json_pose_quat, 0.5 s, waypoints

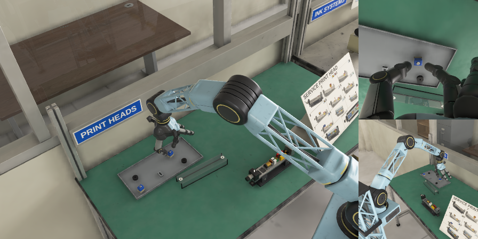R 876 -46 58, -1 -5 -100, -14 -99 5, 32, tips 0 -29 176, 30 125 157, 0 26 178, -30 124 157. Base. Camera 107 789 1279, 47 -56 -68, -81 -57 -8
{"arm": {"position": [0.876, -0.046, 0.058], "rotation": [0.023, 0.997, -0.069, -0.005], "gripper": 0.032, "thumb": [0.000, -0.029, 0.176], "index": [0.030, 0.125, 0.157], "middle": [0.000, 0.026, 0.178], "ring": [-0.030, 0.124, 0.157]}, "base": [0.000, 0.000, 0.000]}

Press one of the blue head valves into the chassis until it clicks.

{"arm": {"position": [0.876, -0.048, 0.035], "rotation": [0.022, 0.998, -0.058, -0.004], "gripper": 0.017, "thumb": [0.000, -0.021, 0.176], "index": [0.030, 0.124, 0.157], "middle": [0.000, 0.017, 0.178], "ring": [-0.030, 0.125, 0.157]}}
